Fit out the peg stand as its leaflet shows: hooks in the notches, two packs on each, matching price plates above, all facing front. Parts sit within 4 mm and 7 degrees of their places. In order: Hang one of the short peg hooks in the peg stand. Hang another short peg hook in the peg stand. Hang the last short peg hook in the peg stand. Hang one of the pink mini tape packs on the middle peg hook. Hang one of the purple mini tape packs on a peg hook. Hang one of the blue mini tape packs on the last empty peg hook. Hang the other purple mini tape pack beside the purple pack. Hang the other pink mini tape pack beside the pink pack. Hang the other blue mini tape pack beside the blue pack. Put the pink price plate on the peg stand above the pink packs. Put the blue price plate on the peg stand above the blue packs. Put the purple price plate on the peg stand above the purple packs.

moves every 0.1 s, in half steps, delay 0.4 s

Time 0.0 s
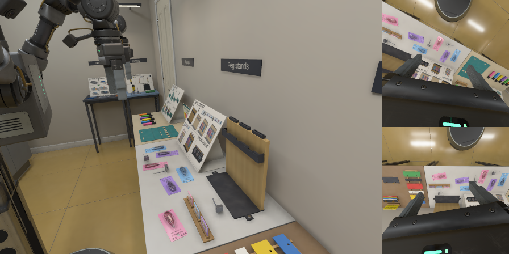C521 R449526390500600500449500586110e420446334 L427523484500600500449500586110e363437505

hold
R500494500 L500494500
R500482500e500482500 L500482500e500482500
R500466500e500464500 L500466500e500464500
R498450500e500452500 L498450500e500452500
R498444501e496450501 L498444501e496450499
R498446501e496452501 L498446501e496452499
R500452500e498454501 L500452500e498454500
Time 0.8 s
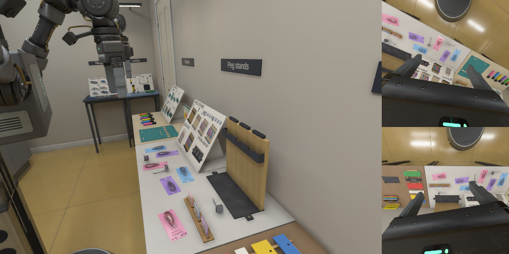C521 R449524390500600500449500586110e419445334 L427521484500600500449500586110e362436505

R500454500e500456500 L500456500e500456500
R502456500e500456500 L500456500e500456500
R500462500e502458500 L500462500e502458500
R500474500e509464498 L500472500e505464503
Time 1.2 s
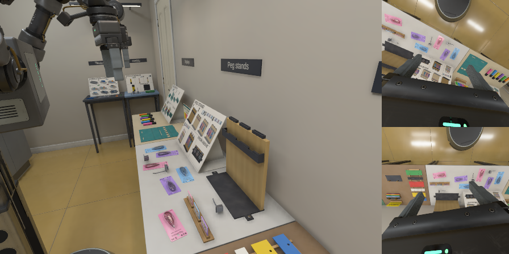C521 R449513390500600500449500586110e419435334 L427510484500600500449500586110e362426505

R498488500
hold
hold
hold
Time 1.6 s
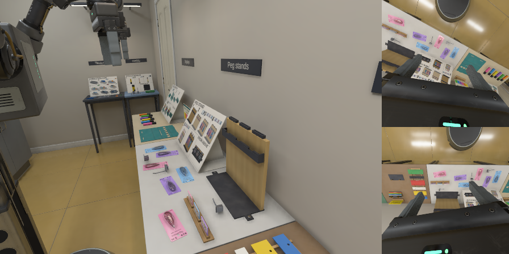C521 R449505390500600500449500586110e419426334 L427502484500600500449500586110e362418505

hold
hold
B500500494
B500500482
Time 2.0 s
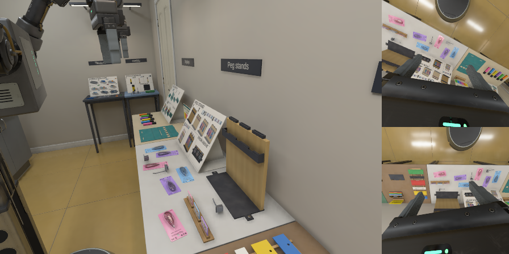C521 R449504390500600500449500586110e420424334 L427502484500600500449500586110e363415505

B500500466
L501500494 B500500453
R499500492 B500500441
B500500431
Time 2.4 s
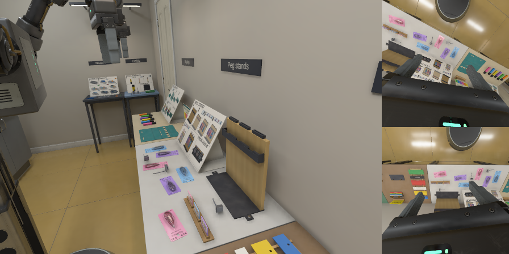C521 R448504389500600500450500587110e419424333 L428501483500600500450500587110e363415505

B500500426
B500500424
B500500426
B500500429
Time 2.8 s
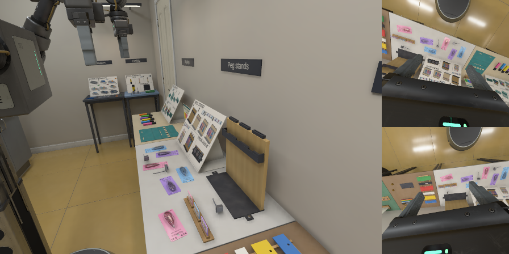C521 R442504372500600500463500593110e406424323 L435502468500600500463500593110e372415500

B500500436
B500500448
B500500462
B500500475
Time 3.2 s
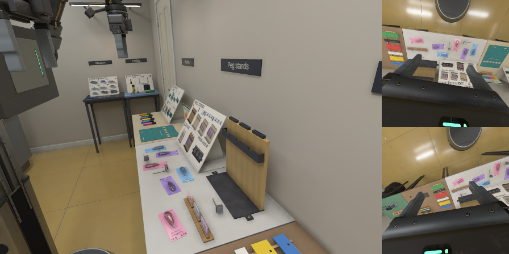C521 R426504348500600500484500599110e382424308 L440501443500600500484500599110e387415489

R502500506 B501500490
R504500507 L502500508 B508500498
B520500502
R507500504 B534500501
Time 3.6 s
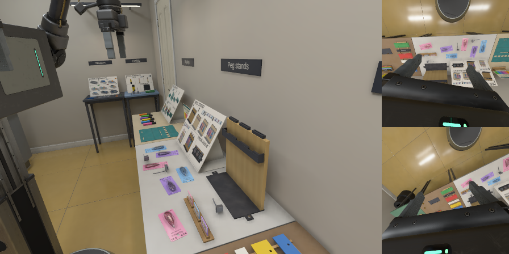C521 R414504335500600500498500600110e362424301 L441501427500600500498500600110e395415478

B546500500
B555500500
B562500501
B564500501
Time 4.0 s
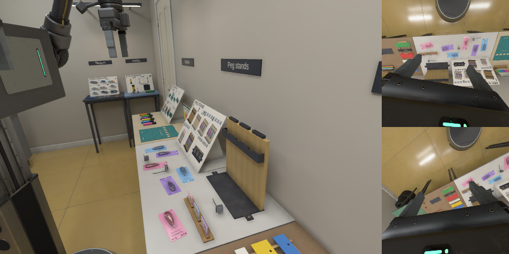C521 R417503335501600500499500600110e363424300 L445501427501600500499500600110e400415477

B564500500
B561500500
B554500500
B544500500
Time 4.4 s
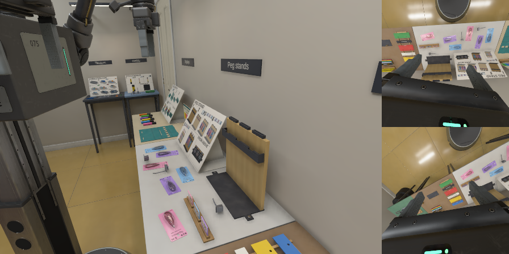C521 R443504335500600500499500600110e385424301 L471502426500600500499500600110e422415478

B532500500
B519500500
hold
hold
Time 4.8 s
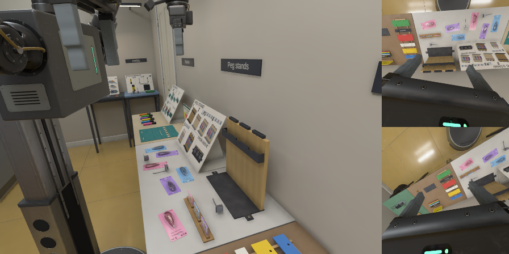C521 R467504335500600500499500600110e410424301 L495502427500600500499500600110e447415478

hold
hold
hold
hold
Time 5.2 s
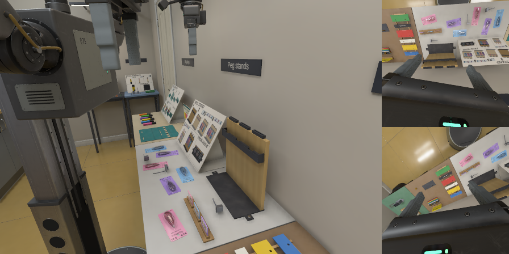C521 R474504335499600500499500600110e420424301 L502502427499600500499500600110e456415478

E507503
E527512
E554524
E570531
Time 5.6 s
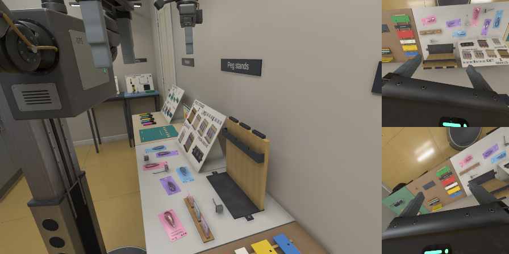C521 R473504335500600500499500600110e419424301 L501501427500600500499500600110e456415478

E565529
hold
hold
hold
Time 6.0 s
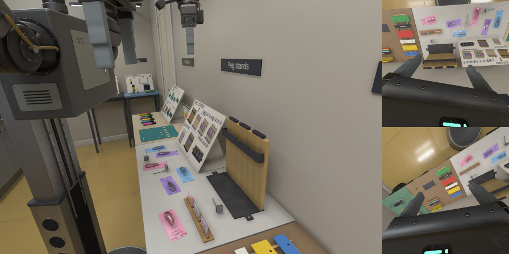C521 R473504335500600500499500600110e419424301 L501501427500600500499500600110e456415478

hold
hold
hold
hold
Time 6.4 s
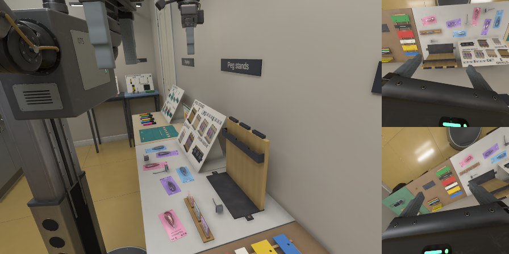C521 R473504335500600500499500600110e419424301 L501502427500600500499500600110e456415478

hold
R502500498
R500502492502502498500
R500504484504502496500
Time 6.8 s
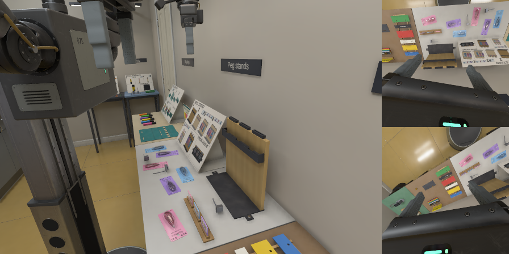C521 R473504335500600500499500600110e419424301 L501501427500600500499500600110e456415478

R499508476508502494500e477518475
R501510470510502494500e473524471
R501514464512504492500e469532465
R503520460514504492500e467542459
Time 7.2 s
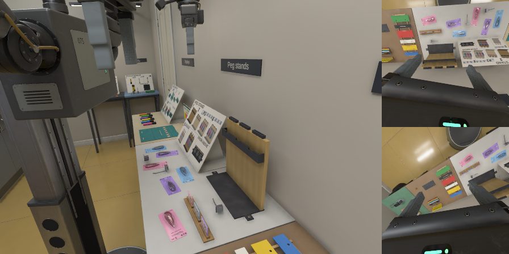C521 R473504334501600501500499600110e419424300 L501501427500600500499500600110e456415478

R501528458514504490500e463550455
R501538456516502490500e463562451
R501546458518500490500e465572449
R503554462520500490500e469580449
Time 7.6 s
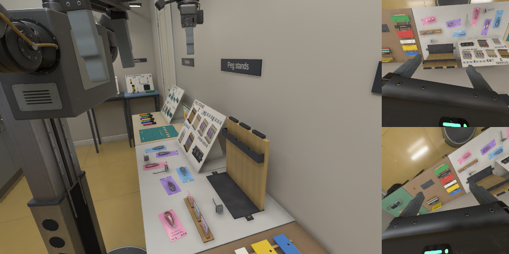C521 R473507328505600508501492600110e414429294 L501501427500600500499500600110e456415478

R505564468520498488500e473590449
R509576476520494488500e481600452
R512586490520490490500e493610454
R516592506520486490500e507614462
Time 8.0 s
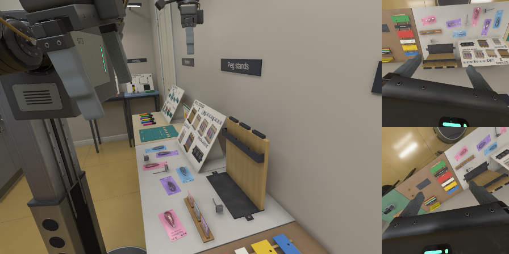C521 R474515320512597521501479598110e406441285 L501501427500600500499500600110e456415478

R520598522520482490500e519614470
R523602539518478490500e531618477
R527604557516474490500e548620485
R530600575514468490500
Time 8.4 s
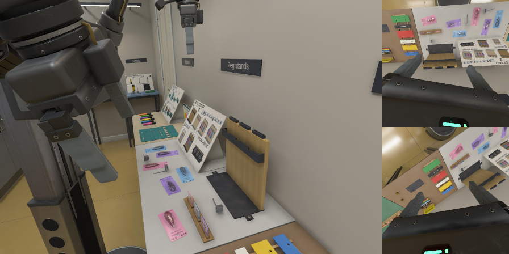C521 R475530316518592536495465593110e402461275 L501501427500600500499500600110e456415478

R532596587510464490500e576602506
R530594599508458490500e592590516
R530582605504454486500e597576526
R524576611500450486500e609564536
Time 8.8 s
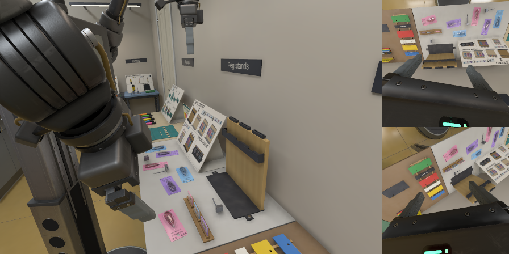C521 R480551324516585550477454586110e408485270 L501501427500600500499500600110e456415478

R518570608494450486500e611550544
R518562600490448484500e613530550
R514556588486446484500e611516556
R512548576484446484500e609502562
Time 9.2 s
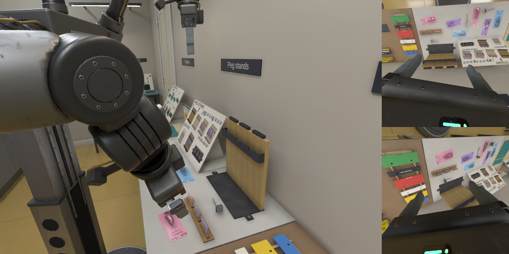C521 R487569344507581558449453572110e426504273 L501501427500600500499500600110e456415478

R511542562480446482500e603486564
R513538546478448482500e595476566
R515532532476450481500e587466566
R518528520474452481500e579464568
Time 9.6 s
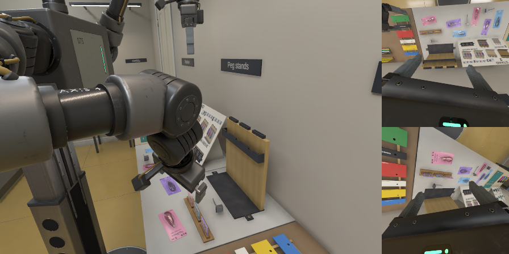C521 R490581363494585552422464550110e449511282 L501501427500600500499500600110e456415478

R520522508472454481500e569460565
R522516498474458483500e559456561
R526510489474464483500e549454555
R526506485476468485500e541454551
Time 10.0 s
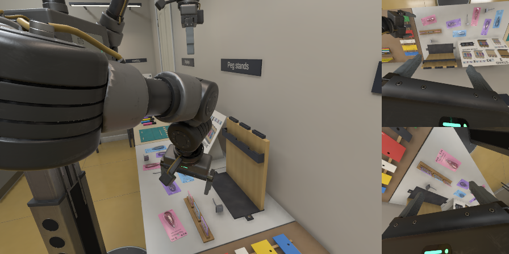C521 R493589372489593536405480523110e468507295 L501502427500600500499500600110e456415478

R526500483478470488500e535460547
R524500481480476490500e527466539
R520496482484480490500e517472532
R516498486488486494500e514476522
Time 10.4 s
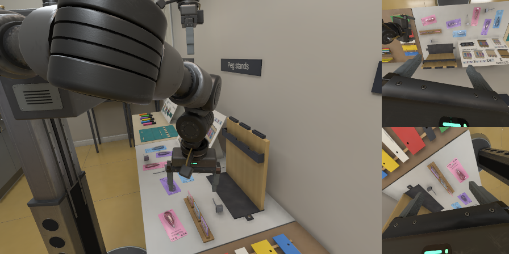C521 R498592371493598516400494497110e480499307 L501502427500600500499500600110e456415478

R512498490490490496500e512482520
R506498494
R502498498498498498500
hold
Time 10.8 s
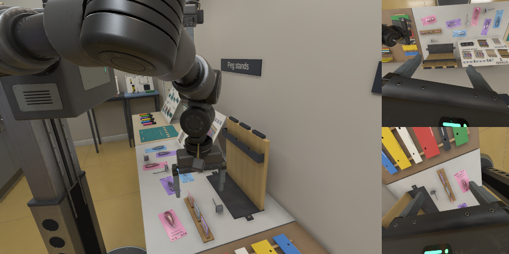C521 R502592368499600503402499481110e486492315 L501501427500600500499500600110e456415478

hold
hold
R508514518500500500460 L492522508500486500460
R517530538500500500460 L484548518500468500460
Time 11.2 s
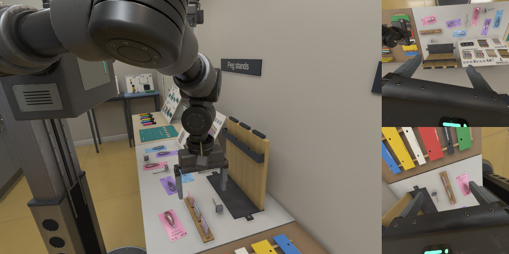C521 R504591367500600500402500478110e487490318 L501501427500600500499500600110e455416478

R529548567500500500460 L475578529500448500460
R538558585500500500460 L471592537500434500460
R546564595500500500460 L467598537500424500460
R546568593500500500460e528552605 L467598535500420500460
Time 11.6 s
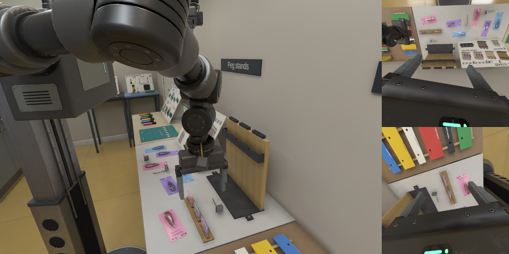C521 R505593368500600500402500478099e488490319 L499504428500600500493500600106e456416479

R542574581500500500472e518556600 L467592533500420500468
R535578567e508560590 L467590529498420500500
R523568541e501554562 L469586529498420500500e542544515
R512554520e497540536 L469584529500420500500e540548509
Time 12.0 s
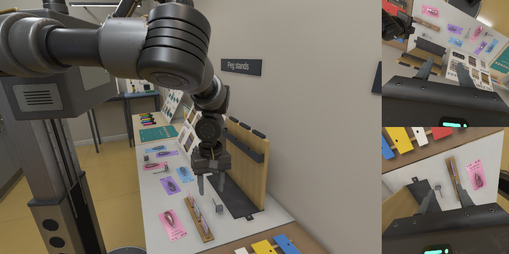C521 R513605385499600500402499478045e494500335 L494522435500600500449500586049e465422486

R504532506 L469582529500418500500e540552507
L469580527500418500500e542558507
L471580529500418500500e540558503
L471582529500418500500e538562499
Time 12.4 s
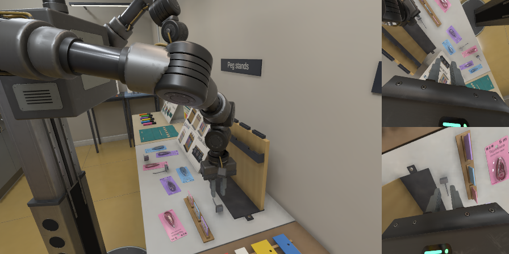C521 R519619396499600500402499478024e497511353 L488540441500600500411500546024e475431490

L471582529500420500500e536562497
L471582529500420500500
L471580527500420500500e540586511
L471580529500418500500e538598519
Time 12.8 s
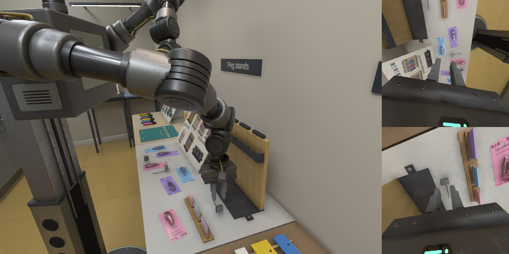C521 R519622397499600500402500478024e497514355 L482557447500600500400500491024e483442492

L471582529500418500500e535612527
L471584531500420500500e529612527
L469588531500420500500e523624533
L469590531500420500500e515630532
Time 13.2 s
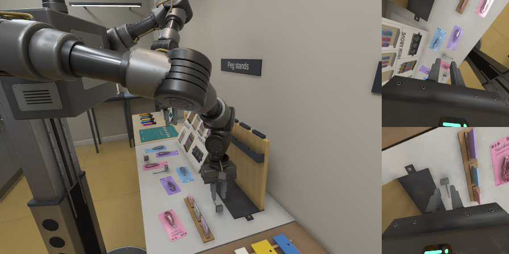C521 R519622397500600500402500478024e497514355 L476573452500600500420500440024e491456492

L467594531500420500500e503638544
L467598533500420500500e491634542
L467606533502422500500e481644550
L473600529502430498500
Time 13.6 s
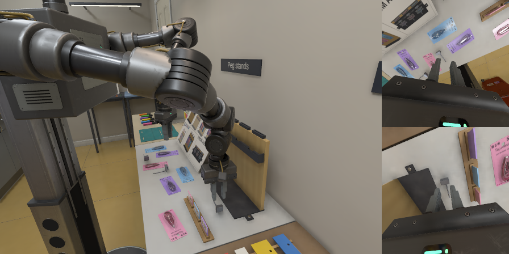C521 R519622397500600500402500478024e497514355 L471591459500600500465499406024e497479498

L480586522500450498500
L488564512500472498500e475570527
L494536504500488500500
hold
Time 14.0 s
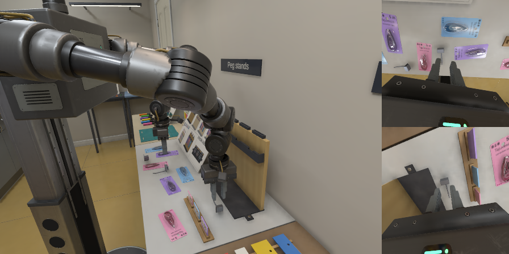C521 R519622397500600500402500478024e497514355 L465611465499600500518500402024e496507507

hold
hold
hold
hold
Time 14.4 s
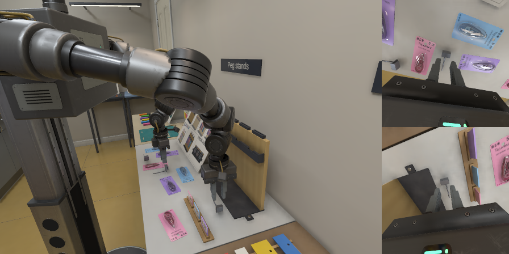C521 R519622397500600500402500478024e497514355 L462622467500600500537500407024e492522513

L492524496
L484550494e478556504
L482564496e468574511
L490558498e470560513
L496544500
L498528500
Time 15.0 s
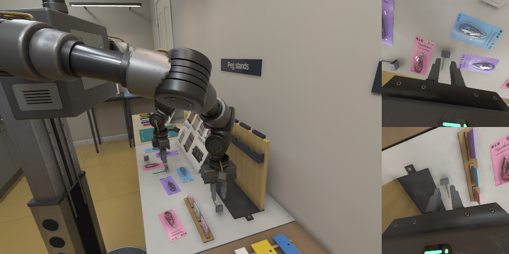C521 R519622397499600500402500478024e497514355 L462623467500600500537500407024e491524513

L500514500
hold
hold
L500502500500500500476
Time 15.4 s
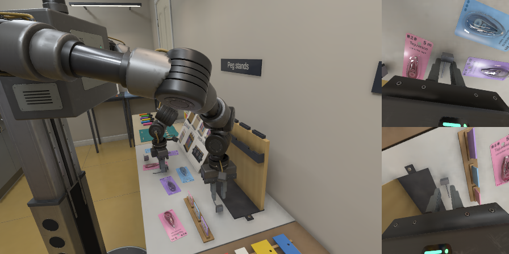C521 R519622397500600500402500478024e497514355 L460635466500600500537500407024e486536514

hold
hold
hold
hold
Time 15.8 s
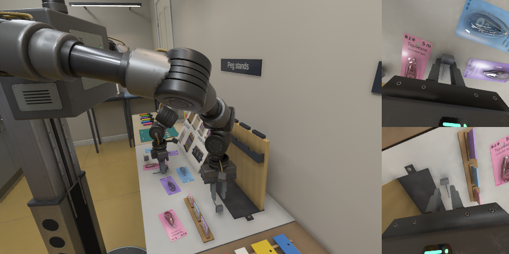C521 R519622397500600500402500478024e497514355 L460636466500600500537500407024e485537515

hold
hold
hold
L508476496
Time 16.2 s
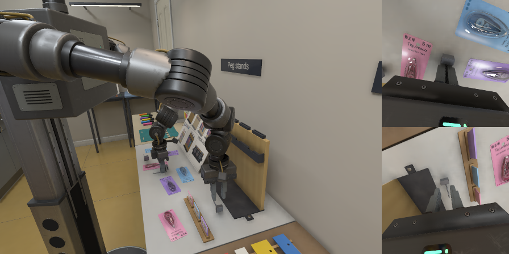C521 R519622397499600500402500478024e497514355 L460636466500600500537500407003e485537515

L522448490
L548418481
L569406471500502500500
L585402466500504500500
L595404462500504500500e535400477
L597408462502504500500
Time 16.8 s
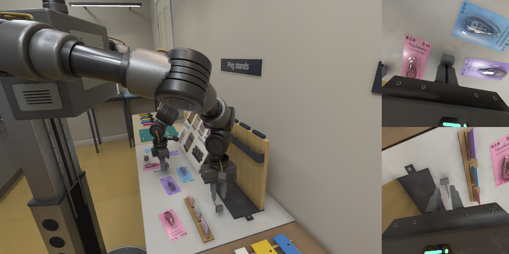C521 R519622397500600500402500478024e497514355 L462632465500600500537500407003e487533514

L599412462500504500500
L601414464500504500500
L605416468500504500500
L607414470500504500500
